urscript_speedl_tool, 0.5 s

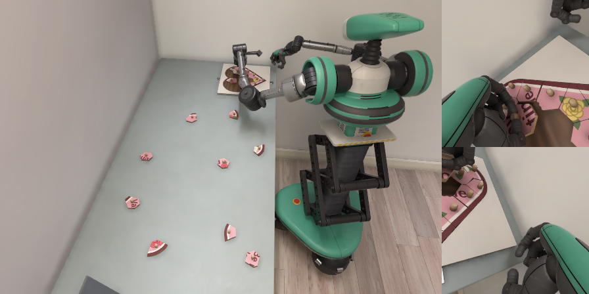R 332 1074 1750, -1 100 3, -60 -3 80, 10, tips 18 29 106, 18 65 108, 7 44 74, -10 40 66, -21 40 59. L 130 1072 1694, 1 100 -1, -13 -1 -99, 2, tips 17 -34 107, 19 -57 108, 6 -45 66, -10 -42 59, -22 -40 53. Base. Camera 1942, 0 70 71, 100 0 0

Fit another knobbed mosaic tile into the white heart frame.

speedl(in_tool([0.000, 0.000, 0.000, 0.00, 0.00, 0.00]), a=5) # right
rq_move(227) # right
set_thumb([0.000, 0.000, 0.000]) # right
set_index([0.000, 0.000, 0.000]) # right
set_middle([0.000, 0.000, 0.000]) # right
set_ring([0.000, 0.000, 0.000]) # right
set_little([0.000, 0.000, 0.000]) # right
speedl(in_tool([0.005, -0.024, 0.006, 0.00, 0.00, 0.10]), a=5) # left
rq_move(255) # left
set_thumb([0.000, 0.000, 0.000]) # left
set_index([0.000, 0.000, 0.000]) # left
set_middle([0.000, 0.000, 0.000]) # left
set_ring([0.000, 0.000, 0.000]) # left
set_little([0.000, 0.000, 0.000]) # left
set_base([0.000, 0.000, 0.000])
